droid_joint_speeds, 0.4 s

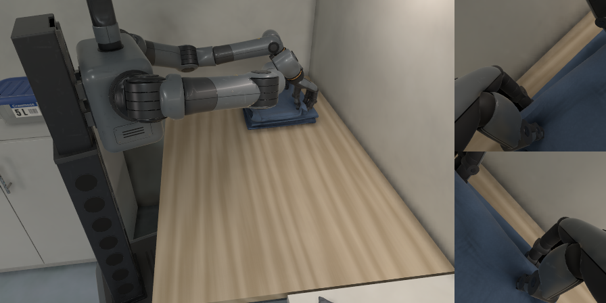R joints 81 23 -86 68 55 -64 77, 707 33 58, -6 0 -100, 100 -7 -6, 6, tips 18 30 124, 24 54 125, 6 52 127, -13 50 122. L joints 57 30 -33 58 52 -65 -2, 761 199 59, -5 3 -100, -91 42 5, 6, tips 17 -30 124, 24 -53 125, 6 -51 126, -13 -49 121. Torso joints 571. Base. Camera -19 -954 705, 30 75 -58, 92 -40 -4

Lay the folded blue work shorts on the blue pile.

[0.02, 0.05, 0.03, 0.09, 0.00, -0.05, 0.02, 0.25, -0.009, -0.154, 0.029, 0.011, 0.140, 0.018, 0.000, 0.132, 0.010, -0.008, 0.107, 0.002, -0.03, 0.05, 0.02, 0.13, -0.01, -0.07, 0.05, 0.29, -0.009, 0.152, 0.029, 0.011, -0.126, 0.017, 0.000, -0.119, 0.013, -0.009, -0.109, 0.002, 0.000, 0.001, 0.000, -0.002]
